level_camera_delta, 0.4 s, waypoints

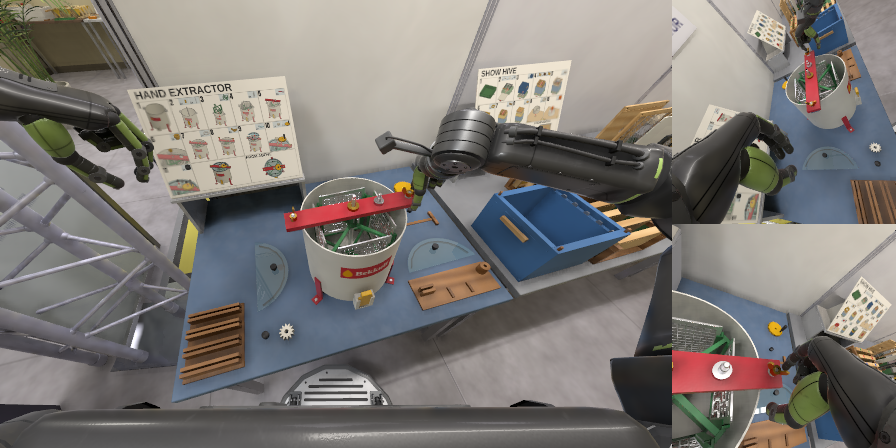R 184 356 383, 1 100 0, 26 0 97, 32, tips 15 14 124, 15 80 125, 6 43 74, -10 41 66, -22 39 60. L -299 202 258, 0 100 0, -77 0 -64, 15, tips 15 -32 124, 23 -62 125, 6 -62 125, -10 -40 66, -22 -39 60. Base. Camera 1396, 0 77 64, 100 0 0

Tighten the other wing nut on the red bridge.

R502500493500500500501t500500500i500500499m500500499r500500500l500500499 L500500500500500500501t500500500i500500500m500499500r500500500l500500499 B500500500
